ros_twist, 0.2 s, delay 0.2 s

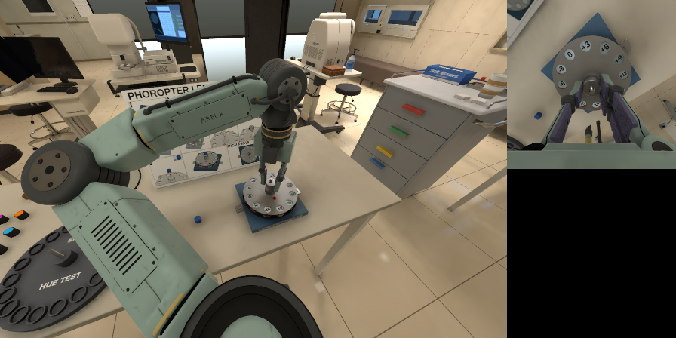R 552 -59 93, 0 0 -100, -37 -93 0, 28. Base. Camera 238 -2 434, 72 -2 -69, -3 -100 0

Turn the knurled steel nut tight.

twist: {linear: {x: 0.000, y: 0.000, z: 0.000}, angular: {x: 0.00, y: 0.00, z: -0.24}}
gripper: {position: 0.018}
cmd_vel: {linear: {x: 0.000, y: 0.000}, angular: {z: 0.00}}
